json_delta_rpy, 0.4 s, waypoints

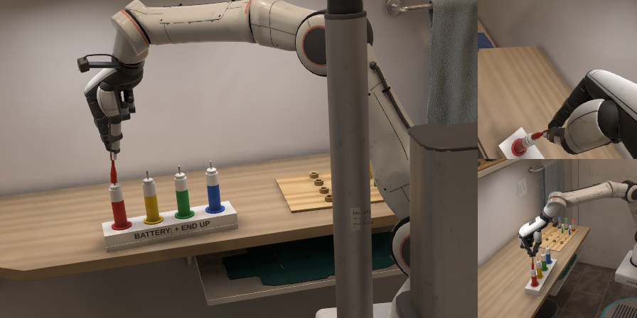R 498 568 234, 2 2 -100, 82 57 2, 0, tips 20 56 177, 24 69 177, 9 61 101, -14 57 90, -30 56 81. Camera -914 320 639, 95 -2 -31, -4 -100 -8

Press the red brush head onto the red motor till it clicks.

{"arm": {"position": {"x": -2.7, "y": -0.5, "z": -23.1}, "rotation": {"roll": -0.3, "pitch": 0.3, "yaw": 0.0}, "thumb": {"thumb_x": 2.6, "thumb_y": 7.4, "thumb_z": -1.9}, "index": {"index_x": 1.1, "index_y": -5.3, "index_z": -1.2}, "middle": {"middle_x": 0.0, "middle_y": 0.6, "middle_z": -2.5}, "ring": {"ring_x": -0.1, "ring_y": 1.1, "ring_z": -2.8}, "little": {"little_x": 0.6, "little_y": 1.0, "little_z": -1.7}}}
